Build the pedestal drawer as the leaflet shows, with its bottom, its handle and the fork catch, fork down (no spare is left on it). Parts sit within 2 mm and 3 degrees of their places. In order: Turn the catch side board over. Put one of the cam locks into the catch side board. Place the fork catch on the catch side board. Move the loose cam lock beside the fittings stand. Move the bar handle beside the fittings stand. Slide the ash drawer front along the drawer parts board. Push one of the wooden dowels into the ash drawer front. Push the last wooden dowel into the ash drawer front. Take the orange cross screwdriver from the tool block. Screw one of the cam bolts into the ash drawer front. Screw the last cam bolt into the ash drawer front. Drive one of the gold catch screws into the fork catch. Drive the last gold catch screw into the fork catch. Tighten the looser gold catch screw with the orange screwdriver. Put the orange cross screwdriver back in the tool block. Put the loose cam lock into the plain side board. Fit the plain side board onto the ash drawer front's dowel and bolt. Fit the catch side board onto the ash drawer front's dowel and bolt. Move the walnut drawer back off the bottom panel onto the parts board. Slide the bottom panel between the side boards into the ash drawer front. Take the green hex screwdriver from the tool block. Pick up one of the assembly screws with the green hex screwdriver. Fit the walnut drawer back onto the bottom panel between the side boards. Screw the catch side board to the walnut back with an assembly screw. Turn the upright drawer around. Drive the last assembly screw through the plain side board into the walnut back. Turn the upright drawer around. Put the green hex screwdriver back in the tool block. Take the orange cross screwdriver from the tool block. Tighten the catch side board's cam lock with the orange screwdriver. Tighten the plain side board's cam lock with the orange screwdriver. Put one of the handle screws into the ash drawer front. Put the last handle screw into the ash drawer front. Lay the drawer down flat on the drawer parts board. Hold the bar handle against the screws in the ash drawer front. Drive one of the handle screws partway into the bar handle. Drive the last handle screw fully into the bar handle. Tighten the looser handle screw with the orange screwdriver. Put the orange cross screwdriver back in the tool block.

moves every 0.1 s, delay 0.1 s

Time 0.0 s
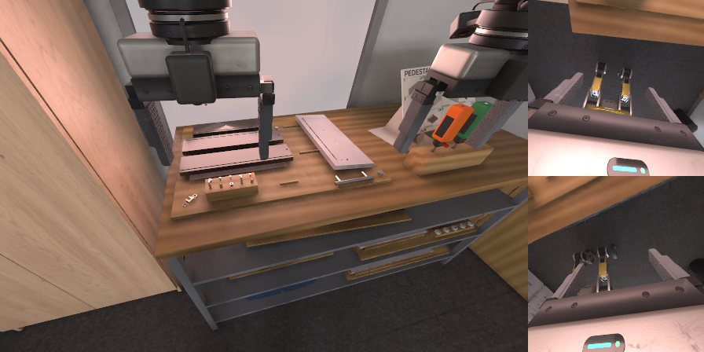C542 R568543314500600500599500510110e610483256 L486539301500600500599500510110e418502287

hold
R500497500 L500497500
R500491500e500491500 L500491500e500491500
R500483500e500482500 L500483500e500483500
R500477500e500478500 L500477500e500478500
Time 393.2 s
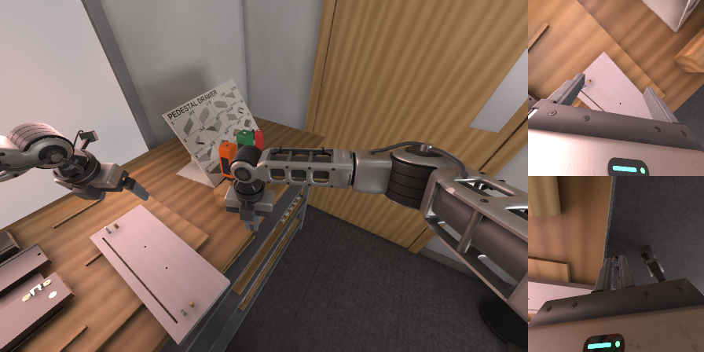C542 R493618329500600500599500483012e561552307 L409596337501594535600500497105e378533256

L468492475
L476494481
L485496488
L493498495
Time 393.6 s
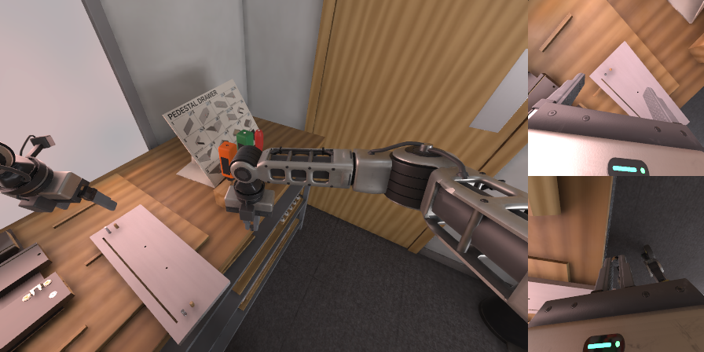C542 R494618329500600500599500483012e561552307 L396593327501594535600500497105e373532240

hold
L500500500
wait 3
L499500500
L499499500
hold
hold
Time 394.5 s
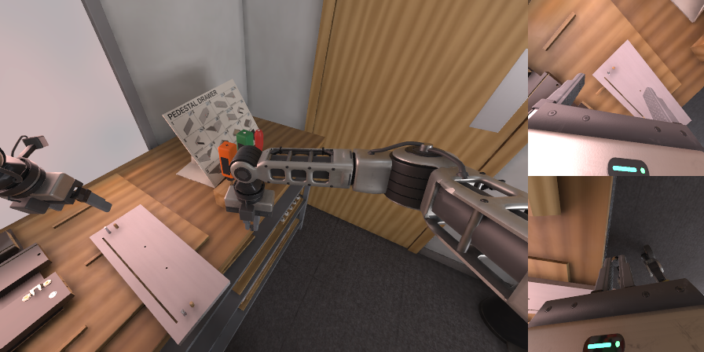C542 R493618329500600500599500483012e561551307 L395593326501594535600500497105e373532239

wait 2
L502500501500499498500
L506500503501498495500
L509500505502496492500
L512500506503494489500
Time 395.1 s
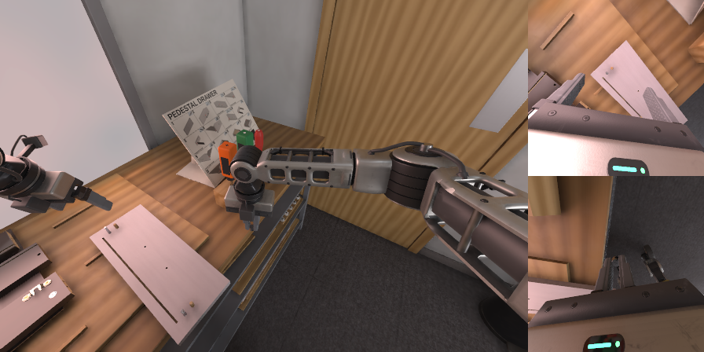C542 R493618329500600500599500483012e561551307 L397593327504594535600496498105e373532239

L515499508504492485500e499498499
L516496511505490481500e499498498
L517493514506487478500e499500498
L516490517506484476500e499501498
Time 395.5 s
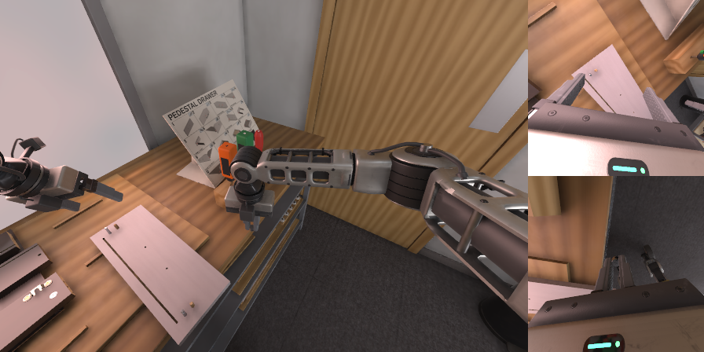C542 R493618329500600500599500483012e561552307 L404592331522587543595470512105e373532239

L514485520506482473500e499500499
L509481523507479471500e499500498
L501479526507475469500e499501498
L492476529507472467500e499501498
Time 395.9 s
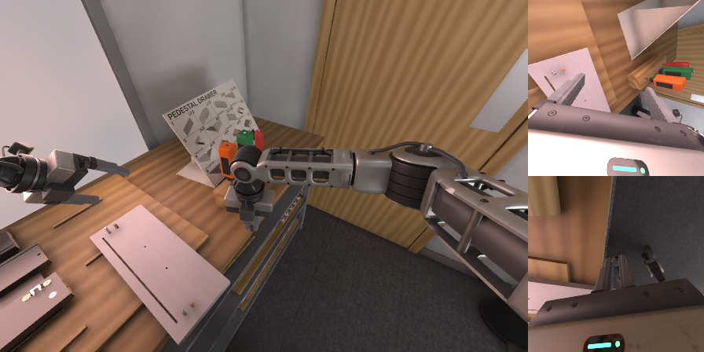C542 R493618329500600500599500483012e561552307 L409586339538572558572438529105e373532238

L481474530507469466500e500502498
L468474529507467465500e499502497
L455477525507464465500e499501497
L442481520507460465500e499499496
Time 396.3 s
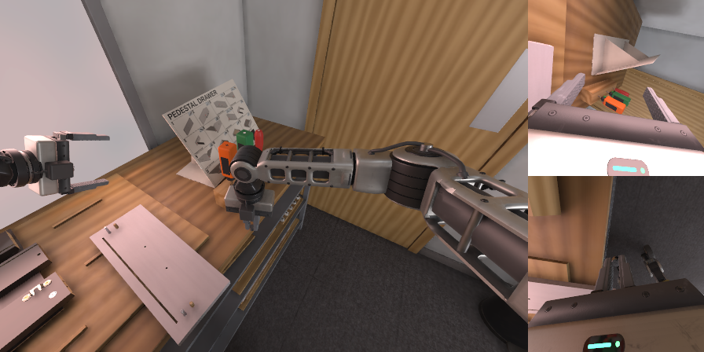C542 R493618329500600500599500483012e561551307 L401575352536544582514410542105e373533237

L431487513507458465500e500501497
L421495503507456465500e499502498
L412506491506453466500
L413513478506453468500
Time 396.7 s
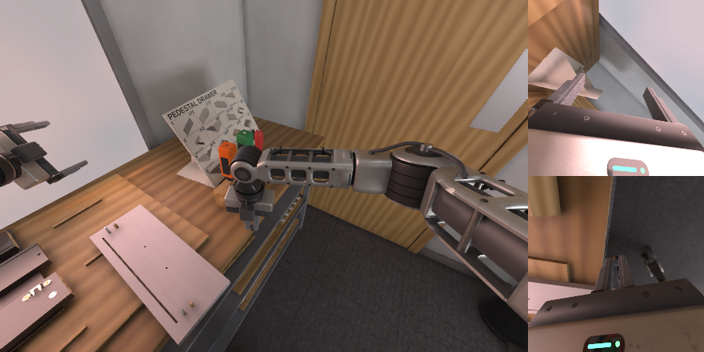C542 R493618329500600500599500483012e561551307 L371569358496526597445419519105e372533236

L418523464505452470500
L424529451504451473500
L433534440503451475500
L442536432503451477500e499499499
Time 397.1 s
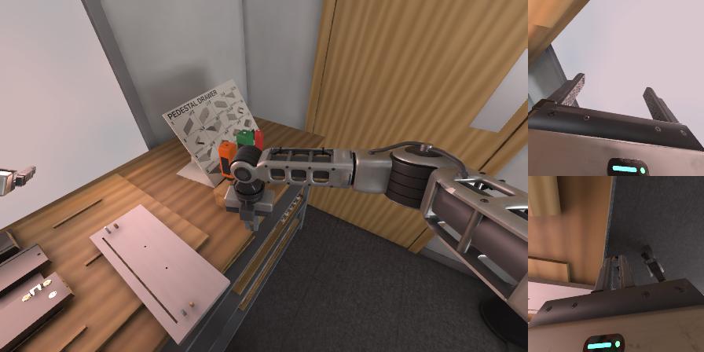C542 R493618329500600500599500483012e561551307 L335578343443533575421453461105e372534235

L449536424504450478500e500498500
L456532419507448480500
L464529416509447484500
L474523419510448488500
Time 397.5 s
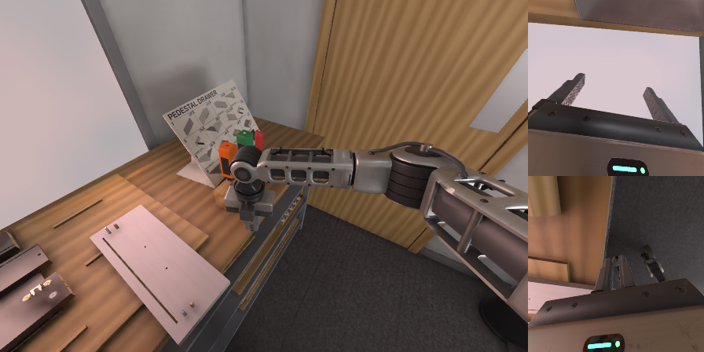C542 R494618329500600500599500483012e561552307 L310595306419556516470482406105e372535234

L485518425510451492500
L495514432508455494500e499499501
L502511441507459496500
L506507451505464498500
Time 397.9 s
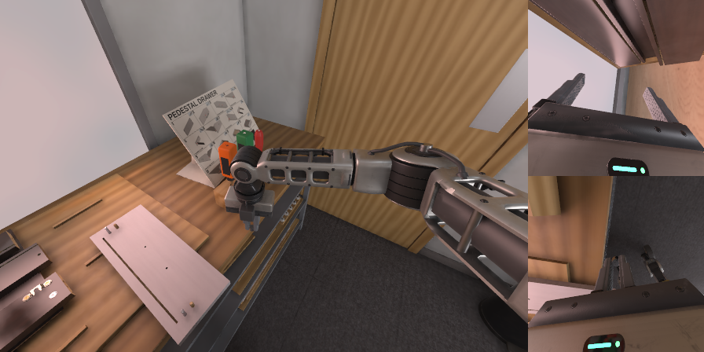C542 R493618329500600500599500483012e561552307 L304602277429565473531495405105e372535234

L509505459503469499500
L510503468503474500500
L509501476502480500500
L507500483501485500500
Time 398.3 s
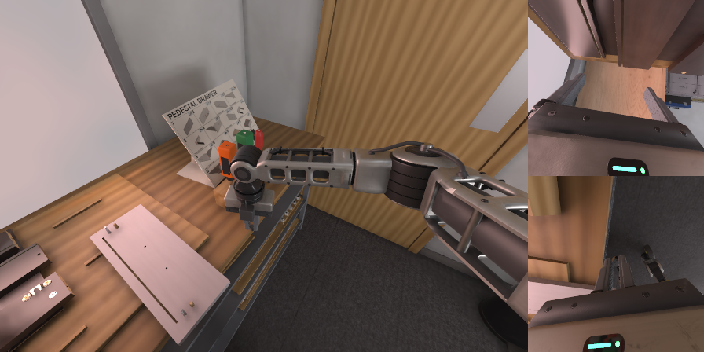C542 R493618329500600500599500483012e561551307 L308605258450569448572499431105e372536233

L505500489500490500500
L502501495
L500500499500499500500
L500500500
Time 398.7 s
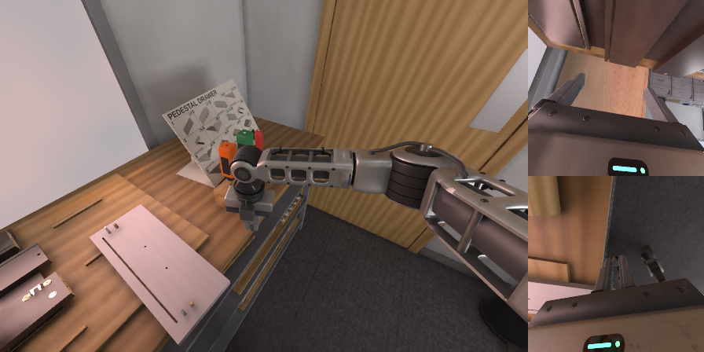C542 R493618329500600500599500483012e561551307 L310605253459570441582500443105e372536233

hold
hold
L500506499
L501514498
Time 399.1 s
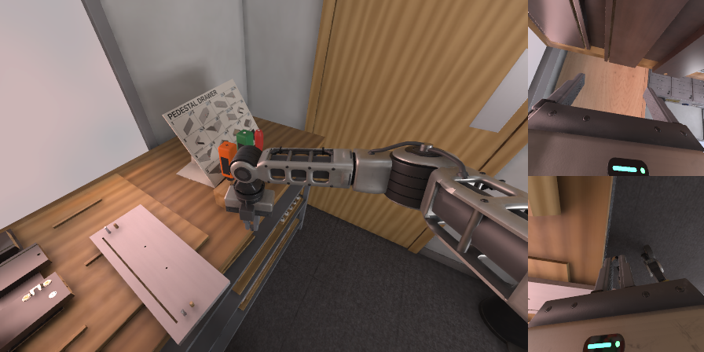C542 R493618329500600500599500483012e561551307 L310606253459570441582500443105e372536234

L501524496500499500500
L501532495
L501534497500499500500e505513519
L501531498
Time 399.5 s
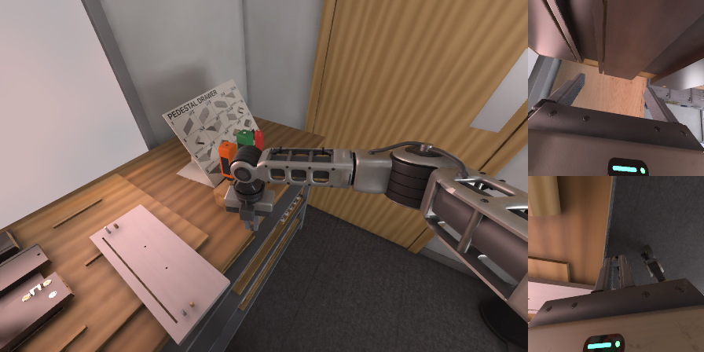C542 R493618329500600500599500483012e561551307 L310617251460570440583500444105e373539237

L501524499
L501517499
L500510501
L500506501
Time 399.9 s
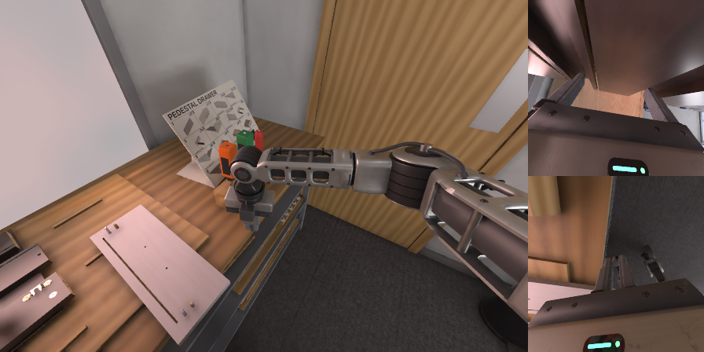C542 R494618329500600500599500483012e561552307 L311627250460570440583500445105e375545243

hold
hold
L500500500500500500462
hold
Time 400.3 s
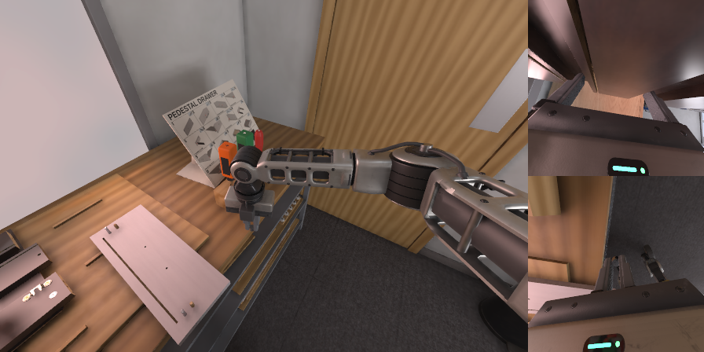C542 R493618329500600500599500483012e561552307 L311628250460570440583500444102e376547244

hold
hold
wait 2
L500493500
L501484501
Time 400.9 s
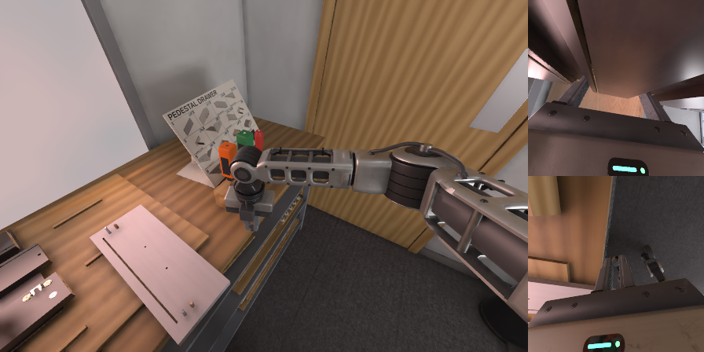C542 R493618329500600500599500483012e561552307 L311627250460570440583500444087e376547244

L505474502501500498500
L512468505502500495500
L525471509503501491500
L537479514504502488500
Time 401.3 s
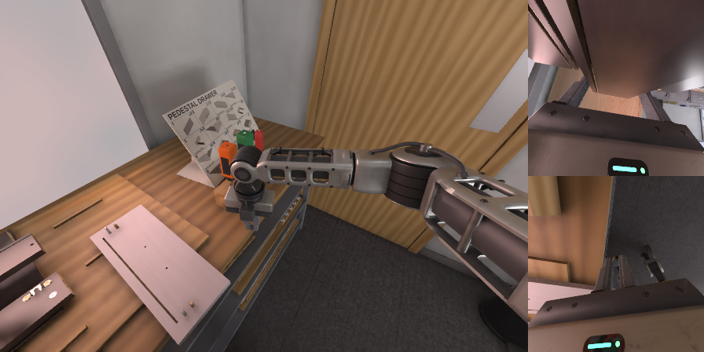C542 R494618329500600500599500483012e561552307 L317615253464573442582495443087e373538235

L544484517505502486500
L548487519505501484500
L550488520505502483500
L551488520505502483500
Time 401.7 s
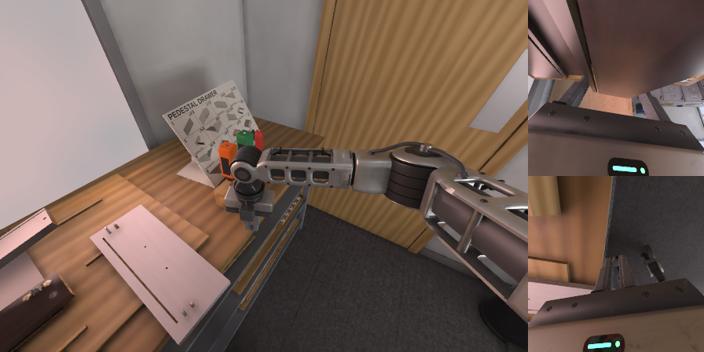C542 R494618329500600500599500483012e561552307 L334609260476581447578484440087e372535228

L551488519505502483500
L550487519505502482500
L551487520505502482500
L551487520505502483500
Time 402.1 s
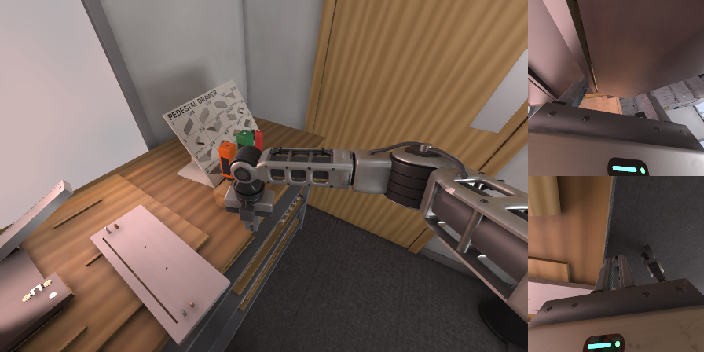C542 R494618329500600500599500483012e561552307 L358603269498589454569468435087e372533226

L551487520506502483500
L551486521506502482500
L552486520505502482500
L552486520505503483500
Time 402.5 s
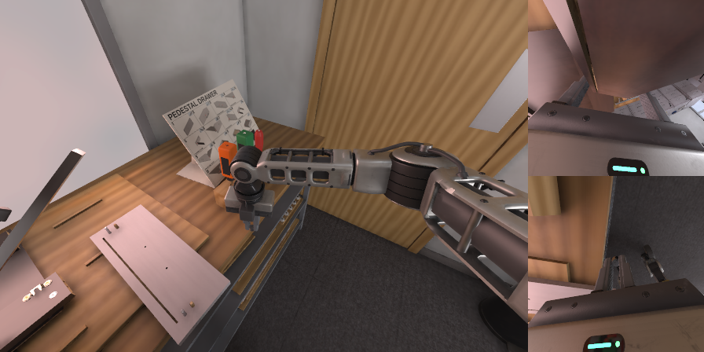C542 R494618329500600500599500483012e561552307 L380597277518590460557457430087e372533228

Re501500500 L551486520505503483500e501496512
L551485520505502483500
L550484520506502483500
L550485519506502483500
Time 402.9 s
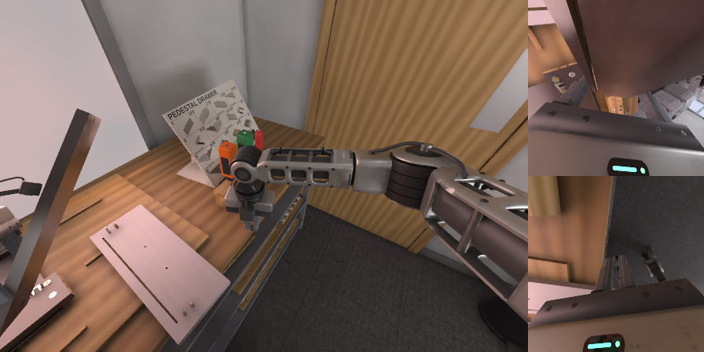C542 R494618329500600500599500483012e561551307 L402591285538586465543450425087e372532234

L550485519505502483500
L550484519505503483500
L550484519505503483500e504499520
L549484519506502483500e504498521
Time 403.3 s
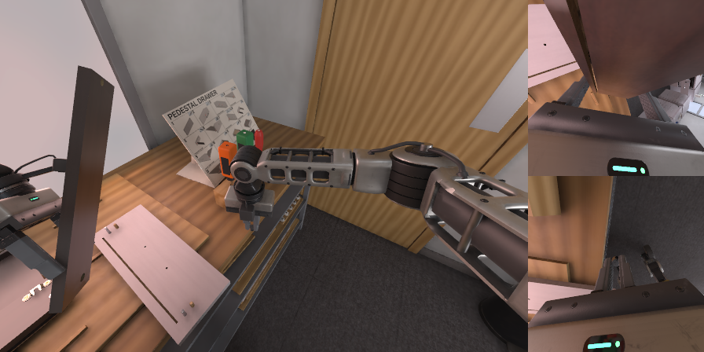C542 R494618329500600500599500483012e561552307 L424585293556576468527446420087e374532242

L549484519506502484500
L549484519505502484500
L547484518505502484500
L542485517505502485500
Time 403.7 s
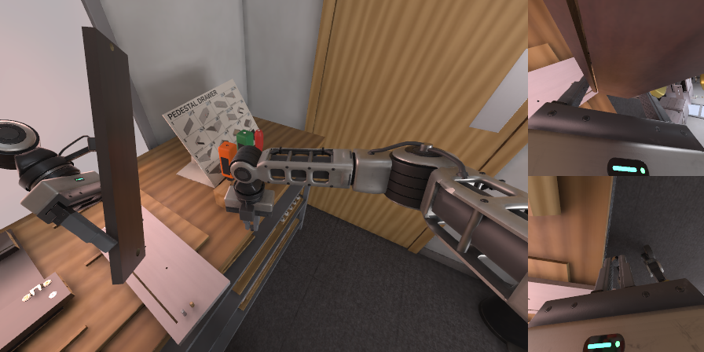C542 R493618329500600500599500483012e561551307 L443579300570564470513447416087e376533250

L532488512504502489500
L521493508503501493500e505500511
L510496504
hold
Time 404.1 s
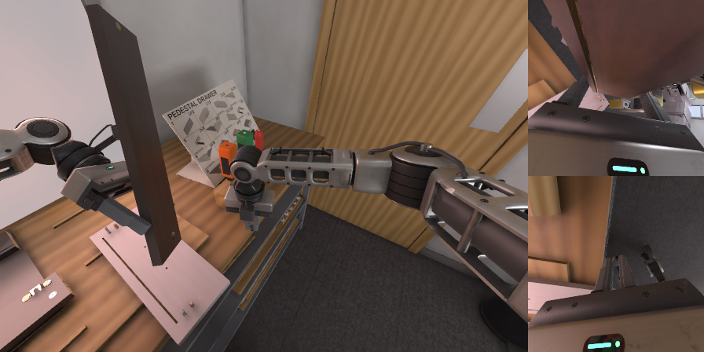C542 R493618329500600500599500483012e561551307 L455574305578555471503450414087e379534257

hold
hold
B500500504
B500500514
B500500528
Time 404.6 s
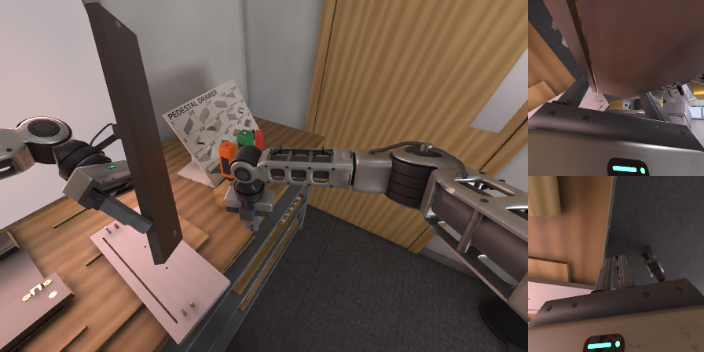C542 R493618329500600500599500483012e561551307 L456574305578555471504450414087e379534258

B500500542
R499500499 L498499500501499499500 B500500554
R499500500 B500500563
R499500500 B500500569
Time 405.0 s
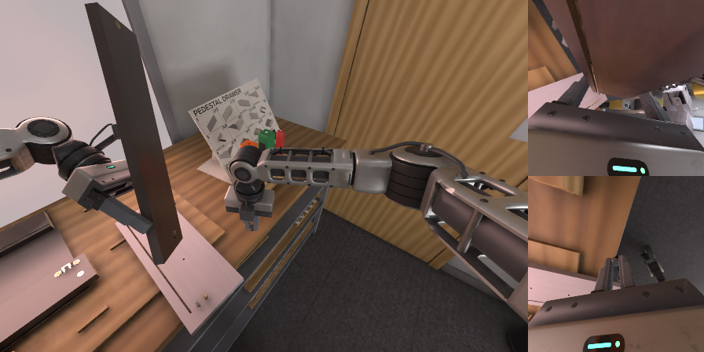C542 R493618329500600500599500483012e561551307 L455574305579555472504450414087e379534257

B500500571
B500500569
B500500565
B500500557
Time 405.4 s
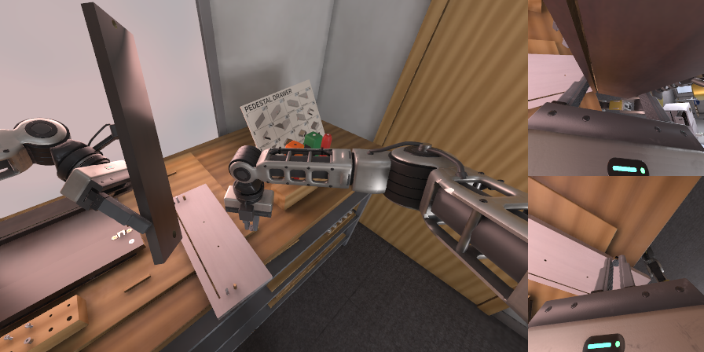C542 R493618329500600500599500483012e561551307 L455574305579554472504450414087e379534257

B500500547
B500500534
B500500519
R501500500 L501500500501501500500
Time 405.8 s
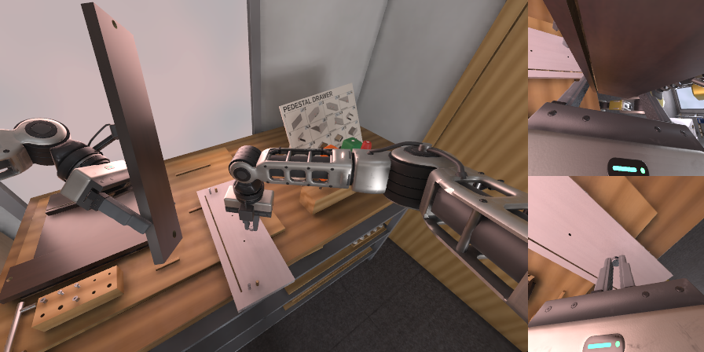C542 R493618329500600500599500483012e561551307 L455574305579554472504450414087e379534257

R502500500
L501499501
hold
hold
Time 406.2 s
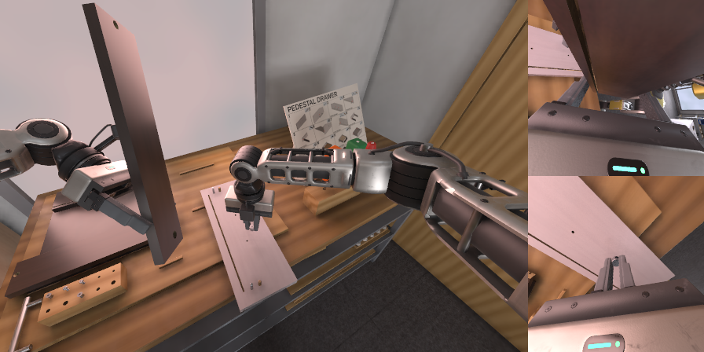C542 R494618329500600500599500483012e561552307 L455574305579555472503450413087e379534257

hold
R505494499498502502500 L507502501
R512486499496503504500 L515505501
R522476499494506507500 L527510502
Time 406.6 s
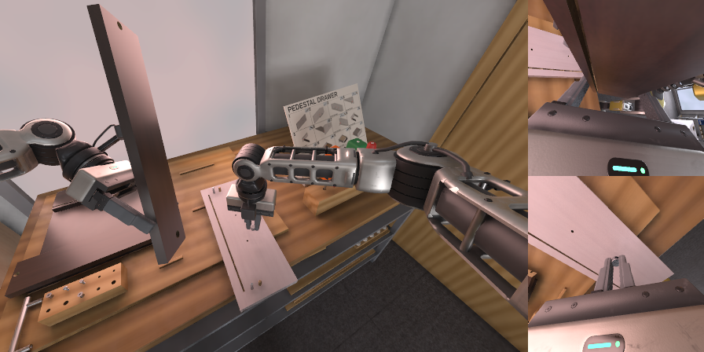C542 R495616329498600498598502482012e563551307 L458575306579554472503450413087e380534258

R529468497492508509500 L536514504
R532463497490510511500 L541515504
R533461497489510511500 L539514504e517505524
R534461497489510511500 L529511503
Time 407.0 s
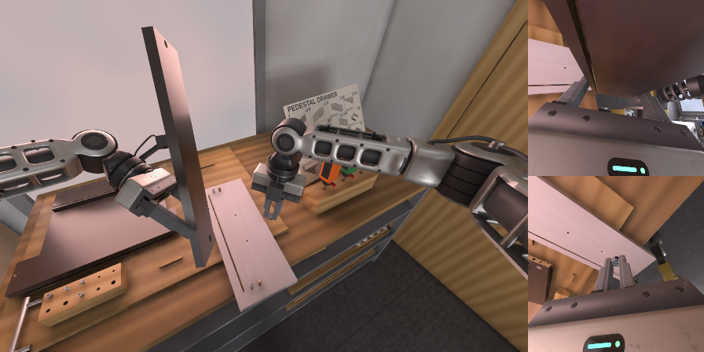C542 R509599328480597485593514466012e584547303 L475582307579555471503450414087e387538269

R533460497490510511500e539488483 L518507503
R533460497490509511500 L508503501
R533460497489509511500
R533461498489510511500 L500499500
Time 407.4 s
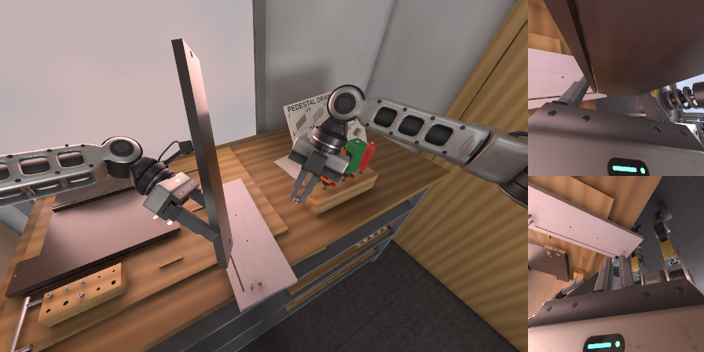C542 R523584327464590476585522452012e597544297 L480584308579554472503450413087e389539272

R533460498490510511500
R534460498490510511500
R533460498489510511500
R530463498489509511500
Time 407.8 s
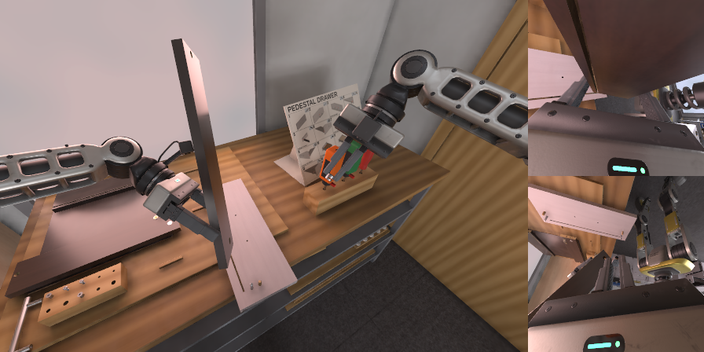C542 R537566326445578470572527436012e609540288 L480584308579554472503450413087e389539272

R523470497490509511500
R505487493490510511500
R487506490490510512500
R472521488489510512500e507511488
